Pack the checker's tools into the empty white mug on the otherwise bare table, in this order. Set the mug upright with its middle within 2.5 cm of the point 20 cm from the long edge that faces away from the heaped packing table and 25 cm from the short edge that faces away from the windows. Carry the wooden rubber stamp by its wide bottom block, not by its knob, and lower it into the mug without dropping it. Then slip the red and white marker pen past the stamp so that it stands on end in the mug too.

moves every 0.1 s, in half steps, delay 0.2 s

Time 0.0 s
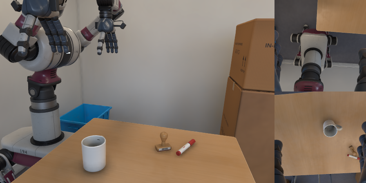C515 R432508389500600500526500597126t500425645i523574647m500574647r477574647e417444467 L462514488500600500474500403126t500576645i523426647m500426647r477426647e462458568

hold
R500502500
R504512496502502498500
R511528489502502496500e499498482
R519548484503504492500e496496470
R527564482505506488500e493494458
R535582483509510483500e494496446
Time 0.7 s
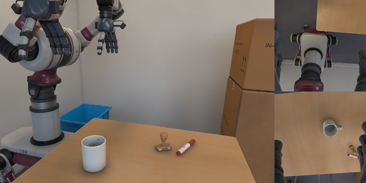C515 R434512388502600501527498596126t500425645i523574647m500574647r477574647e417444464 L462514488500600500474500403126t500576645i523426647m500426647r477426647e462458568

R543596486511514481500e489496437
R550608492510518479500e484498425
R556616503512522475500e481502419
R562618517516528473500e477506412
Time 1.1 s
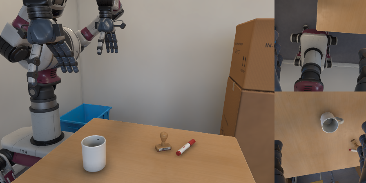C515 R442530385514599507534488593126t500425645i523574647m500574647r477574647e415444450 L461514488500600500474500403126t500576645i523426647m500426647r477426647e462458568

R567614533518534472500e470510404
R572606548520540474500e464516401
R573590560524544476500e458522397
R572572568524548478500e451530396
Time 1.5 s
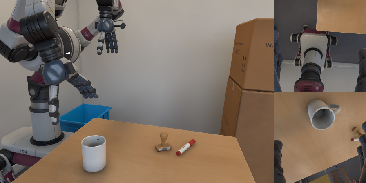C515 R457555390534593514550470581126t500425645i523574647m500574647r477574647e410446430 L462514488500600500474500403126t500576645i523426647m500426647r477426647e461458568

R567550565523552482500e446536398
R558530549521556486500e444544402
R546512526515556491500e442550408
R531504506510554499500e445554418
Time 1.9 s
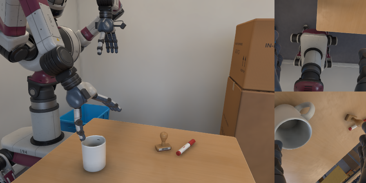C515 R472569403552585513569450552126t500425645i523574647m500574647r477574647e400454410 L462514488500600500474500403126t500576645i523426647m500426647r477426647e462458568

R515498487509554507500e448556426
R500496472505552512500e450558434
R481496465505548518500e453556444
R467496463506544522500e456552453
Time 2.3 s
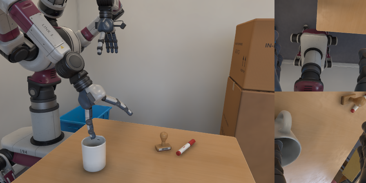C515 R477570403552585497584449517126t500425645i523574647m500574647r477574647e390465395 L462514488500600500474500403126t500576645i523426647m500426647r477426647e461458568

R455494468508542525500e459548461
R446490474510536527500e459550465
R442488481510530529500e462544471
R441488485512526529500e468542477
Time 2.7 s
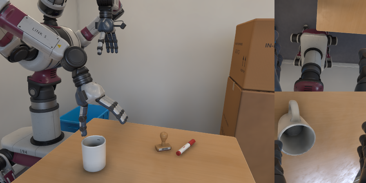C515 R468568395532594488592466482126t500425645i523574647m500574647r477574647e380476385 L462514488500600500474500403126t500576645i523426647m500426647r477426647e461458568

R443486489512522527500e470538480
R445484492512518523500e471532484
R450484496512514521500e475528488
R458486497510510519500e483522491
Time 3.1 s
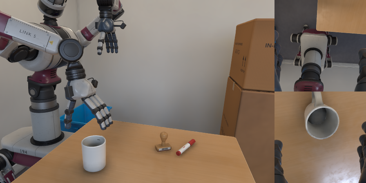C515 R456565393514599492593484466126t500425645i523574647m500574647r477574647e373485381 L462514488500600500474500403126t500576645i523426647m500426647r477426647e461458568

R468488497507508515500e487520493
R476490498507506509500
R484494499504504506500
hold
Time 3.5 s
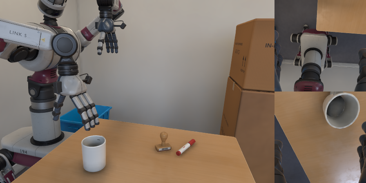C515 R447562392502600499591498458126t500425645i523574647m500574647r477574647e369489379 L462514488500600500474500403126t500576645i523426647m500426647r477426647e462458568

R500500500500500502500
hold
hold
R510504501t500506500i500494500m500494500r500494500
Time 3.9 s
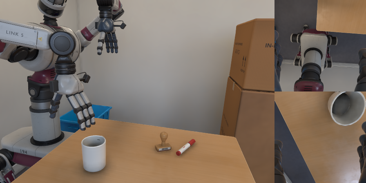C515 R446562392500600500590500457126t500425645i523574647m500574647r477574647e369489379 L462514488500600500474500403126t500576645i523426647m500426647r477426647e462458568

R522508502t500509502i500497501m500497501r500497501
R542514503t500514504i500493502m500493502r500493502
R558518501t500502499i500496499m500496499r500496499
R564522503t500500498i500497499m500497499r500497499
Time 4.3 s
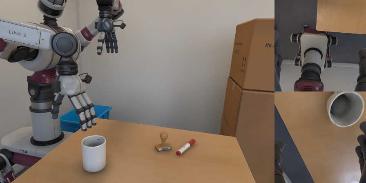C515 R449563392500600500590500457122t500431646i523570647m500570647r477570647e375487380 L462514488500600500474500403126t500576645i523426647m500426647r477426647e462458568

R562520503i500499499m500499499r500499499
R548516502t500500498i500498499m500498499r500498499e549502514
R530510502t500502500i500499500m500499500r500499500e529504508
R514504501t500515503i500492502m500492502r500492502e512502503
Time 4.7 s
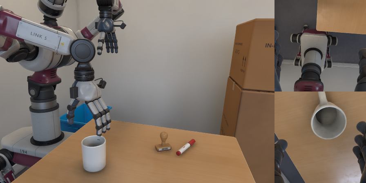C515 R463567393499600500591501458115t500433645i523566647m500566647r477566647e389484384 L462514488500600500474500403126t500576645i523426647m500426647r477426647e461458568

Rt500502500i500499500m500499500r500499500e504500502
Rt500508502i500495501m500495501r500495501
Rt500514501i500492501m500492501r500492501
R498504500t500500499i500500499m500500499r500500499
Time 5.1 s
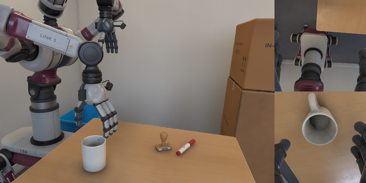C515 R466568393500600500591500457104t500439646i523561648m500561648r477561648e390484385 L462514488500600500474500403126t500576645i523426647m500426647r477426647e461458568

R500510500t500496498i500501499m500501499r500501499
R498516500t500500499i500500499m500500499r500500499
R496528500t500514500i500492501m500492501r500492501
R498542500498500500500t500503500i500499500m500499500r500499500
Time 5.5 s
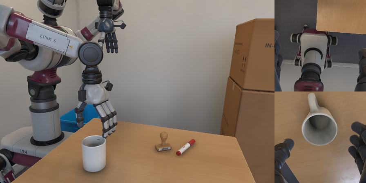C515 R465569393500600500591500458100t500442646i523559647m500559647r477559647e391485385 L462514488500600500474500403126t500576645i523426647m500426647r477426647e461458568

R498552500t500512499i500494500m500494500r500494500
R498554500t500495499i500502499m500502499r500502499e508524495
R498546500t500506500i500496500m500496500r500496500
R500538498t500492499i500501499m500501499r500501499
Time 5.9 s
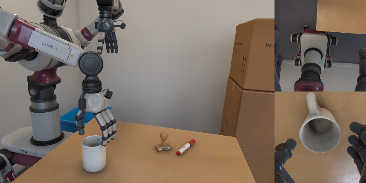C515 R465579393500600499590500457085t500451646i523554647m500554647r477554647e393489385 L462514488500600500474500403126t500576645i523426647m500426647r477426647e462458568

R502524500
R500514500
R500506500
Ri500501500m500501500r500501500
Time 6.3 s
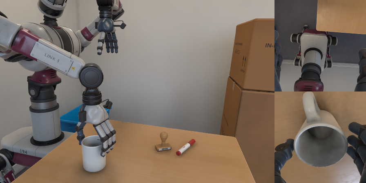C515 R465586393500600499591500457090t500446645i523554647m500554647r477554647e395491384 L462514488500600500474500403126t500576645i523426647m500426647r477426647e462458568

hold
hold
Rt500505500i500495500m500495500r500495500
Rt500513500i500488500m500488500r500488500
Rt500512500i500488500m500488500r500488500
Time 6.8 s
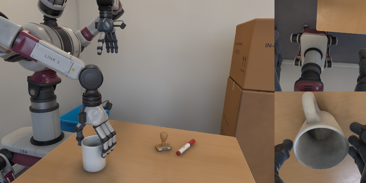C515 R465586393500600499591500457092t500444645i523554647m500554647r477554647e395491384 L462514488500600500474500403126t500576645i523426647m500426647r477426647e462458568

Ri500488500m500488500r500488500
Rt500501500i500495500m500501500r500495500
Rt500492500i500495500m500501500r500495500
Rt500500501i500499500m500497500r500498500
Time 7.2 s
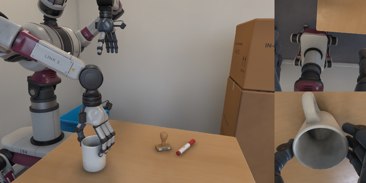C515 R465586393500600499591500457075t500453645i523541647m500546647r477541647e395491384 L462514488500600500474500403126t500576645i523426647m500426647r477426647e462458568

Rt500508500i500495500m500492500r500495500
Rt500516499i500493499m500489499r500493499
Rm500491500
Rt500517498i500490499m500487499r500490499
R502494504r500490499
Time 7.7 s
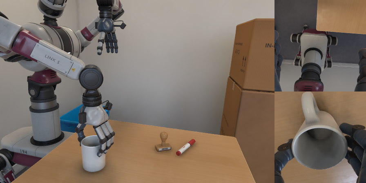C515 R465586393500600499591500458073t500453645i523538646m500544647r477538646e395491384 L462514488500600500474500403126t500576645i523426647m500426647r477426647e462458568

R503486508m500487499
R506476522
R509472539
R515474561
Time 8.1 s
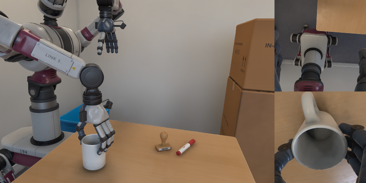C515 R466583396500600499591500457073t500453645i523537646m500544647r477538646e395490385 L462514488500600500474500403126t500576645i523426647m500426647r477426647e462458568

R520480577
R523492584e542488525
R523502584
R518510571502500500500
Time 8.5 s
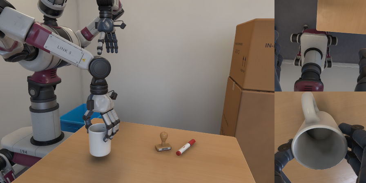C515 R470581413500600499591500457073t500453645i523537646m500544647r477538646e402485390 L462514488500600500474500403126t500576645i523426647m500426647r477426647e461458568

R512512553
R507512532
R503510516
hold
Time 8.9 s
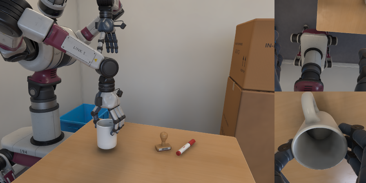C515 R472583422500600500591500457073t500453645i523537646m500544647r477538646e409485394 L462514488500600500474500403126t500576645i523426647m500426647r477426647e462458568

R502500502
hold
hold
R498500500
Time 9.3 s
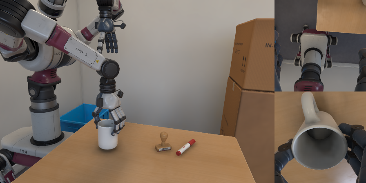C515 R472584423500600500590500457073t500453645i523537646m500544647r477538646e410485395 L462514488500600500474500403126t500576645i523426647m500426647r477426647e462458568

R498504500
R500508500
R500510500
R500508500
R500504500
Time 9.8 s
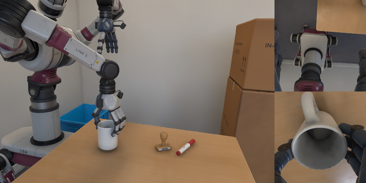C515 R472586423500600500590500457073t500453645i523537646m500544647r477538646e411486395 L462514488500600500474500403126t500576645i523426647m500426647r477426647e462458568

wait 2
R500502500t500514500i500496500m500490500r500496500
Rt500504503i500510502m500500503r500510502
Rt500488504i500534500m500513503r500537499
Rt500477501i500552491m500526500r500553490
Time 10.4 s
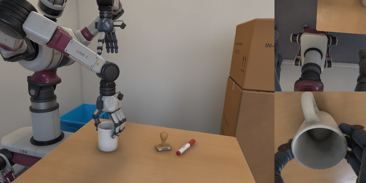C515 R472586423500600500591500457074t500453646i523539647m500544647r477539647e411486395 L461514488500600500474500403126t500576645i523426647m500426647r477426647e462458568

Rt500473498i500547487r500546487
Rt500481497i500530487m500517498r500532484
Ri500516489m500509498
Ri500510492r500510492
